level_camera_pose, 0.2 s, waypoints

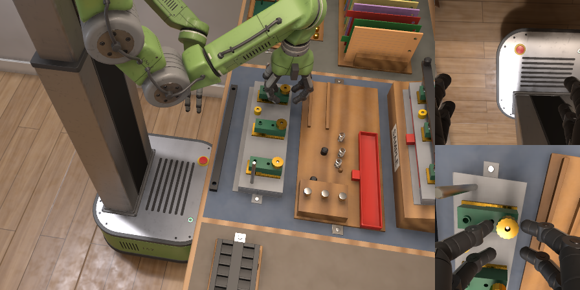R 161 800 694, 0 100 0, 100 0 0, 31, tips 19 -23 147, 18 23 147, -18 23 147, -18 -22 146. L -74 1090 955, 0 100 0, -16 0 -99, 126, tips 18 74 147, 18 -74 147, -18 -74 147, -18 74 147. Base. Camera 1692, -1 83 56, 100 1 0
R540700424500600500600500500031t500500500i500500500m500500500r500500500 L481773489500600500484500401126t500500500i500500500m500500500r500500500 B500500500

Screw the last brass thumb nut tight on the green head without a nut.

R543700424500600500586500550031
